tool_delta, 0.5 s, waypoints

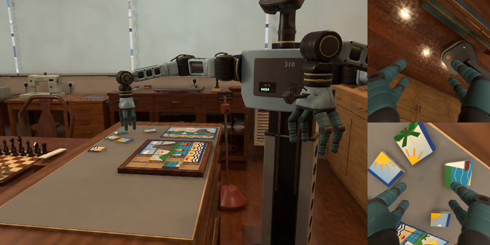R -267 336 1426, 2 100 -1, -37 2 93, 75, tips 19 -46 131, 19 45 131, -19 46 131, -19 -46 131. L 302 217 712, 0 100 0, -36 0 93, 75, tips 19 46 130, 19 -46 131, -19 -46 131, -19 46 131. Base. Camera 397, 0 22 97, 100 2 0

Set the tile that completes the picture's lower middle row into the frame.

R526563506498501488501t500499500i500501500m500500500r500500500 L500499500501500500501t500500500i500500500m500500500r500500500 B500500500
